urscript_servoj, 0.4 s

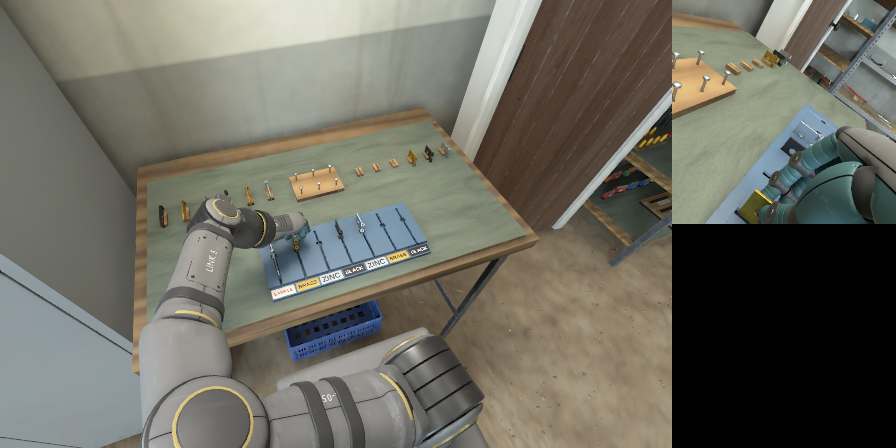R joints 81 -58 98 115 15 57 104, 422 87 59, 24 -10 -97, 5 -99 11, 0, tips 13 34 104, 20 45 105, 6 44 105. Torso joints 507. Base. Camera 10 135 622, 58 -20 -79, -32 -95 0
servoj([1.4216, -1.0145, 1.7100, 2.0034, 0.2534, 0.9963, 1.8130])
rq_move(255)
set_thumb([0.013, 0.034, 0.104])
set_index([0.020, 0.045, 0.105])
set_middle([0.006, 0.044, 0.105])
set_torso([0.507])
set_base([0.000, 0.000, 0.0000])

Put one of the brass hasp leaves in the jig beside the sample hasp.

servoj([1.4322, -1.0280, 1.7343, 2.0092, 0.2682, 0.9771, 1.8214])
set_thumb([0.013, 0.045, 0.100])
set_index([0.019, 0.040, 0.103])
set_middle([0.005, 0.037, 0.102])
set_base([0.000, 0.000, 0.0001])
